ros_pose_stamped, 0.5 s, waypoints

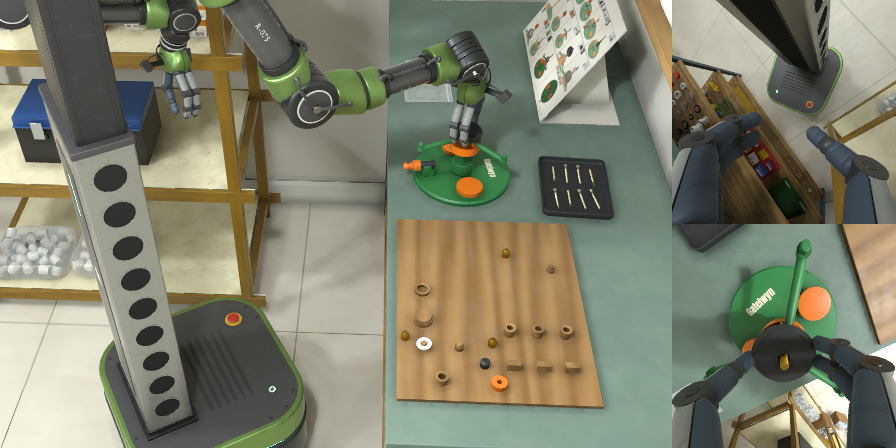R 635 -195 979, -1 -1 -100, -83 -56 1, 59, tips 0 -39 145, 12 38 146, -12 38 147. L 117 189 961, -9 -39 -92, -24 90 -36, 49, tips 0 34 146, 12 -32 146, -12 -33 147. Base. Camera -291 -1390 2118, 33 64 -69, 89 -46 -1
right_pose: {position: {x: 0.6346, y: -0.1952, z: 0.9791}, orientation: {x: 0.884, y: -0.467, z: -0.004, w: 0.006}}
right_gripper: {position: 0.0595}
right_thumb: {thumb_x: 0.0000, thumb_y: -0.0388, thumb_z: 0.1450}
right_index: {index_x: 0.0115, index_y: 0.0380, index_z: 0.1465}
right_middle: {middle_x: -0.0115, middle_y: 0.0375, middle_z: 0.1466}
left_pose: {position: {x: 0.1166, y: 0.1889, z: 0.9612}, orientation: {x: 0.111, y: -0.972, z: 0.193, w: 0.070}}
left_gripper: {position: 0.0492}
left_thumb: {thumb_x: 0.0000, thumb_y: 0.0337, thumb_z: 0.1456}
left_index: {index_x: 0.0115, index_y: -0.0324, index_z: 0.1462}
left_middle: {middle_x: -0.0115, middle_y: -0.0329, middle_z: 0.1467}
base: {forward: 0.0000, left: 0.0000, turn_left: 0.000}

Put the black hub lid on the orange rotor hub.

right_pose: {position: {x: 0.6346, y: -0.1949, z: 0.9733}, orientation: {x: 0.884, y: -0.467, z: 0.000, w: 0.000}}
right_gripper: {position: 0.0459}
right_thumb: {thumb_x: 0.0000, thumb_y: -0.0378, thumb_z: 0.1450}
right_index: {index_x: 0.0115, index_y: 0.0380, index_z: 0.1475}
right_middle: {middle_x: -0.0115, middle_y: 0.0375, middle_z: 0.1476}
left_gripper: {position: 0.0498}
left_thumb: {thumb_x: 0.0000, thumb_y: 0.0340, thumb_z: 0.1456}
left_index: {index_x: 0.0115, index_y: -0.0327, index_z: 0.1462}
left_middle: {middle_x: -0.0115, middle_y: -0.0335, middle_z: 0.1467}
base: {forward: 0.0001, left: -0.0009, turn_left: -0.001}
